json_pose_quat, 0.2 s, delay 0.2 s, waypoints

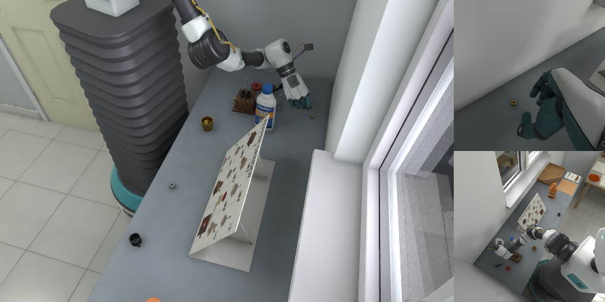R 218 -628 59, 27 -27 -92, -70 -71 0, 17, tips 17 23 106, 17 67 108, 6 44 74, -10 40 66, -22 39 60. Base. Camera -726 -905 873, 55 37 -75, 54 -84 -2
{"arm": {"position": [0.218, -0.628, 0.059], "rotation": [0.076, 0.907, -0.373, 0.182], "gripper": 0.017, "thumb": [0.017, 0.023, 0.106], "index": [0.017, 0.067, 0.108], "middle": [0.006, 0.044, 0.074], "ring": [-0.010, 0.040, 0.066], "little": [-0.022, 0.039, 0.060]}, "base": [0.000, 0.000, 0.000]}

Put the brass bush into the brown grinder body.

{"arm": {"position": [0.214, -0.648, 0.034], "rotation": [0.079, 0.900, -0.386, 0.184], "gripper": 0.014, "thumb": [0.017, 0.026, 0.106], "index": [0.018, 0.065, 0.107], "ring": [-0.010, 0.040, 0.067], "little": [-0.021, 0.039, 0.059]}, "base": [0.000, 0.000, 0.001]}
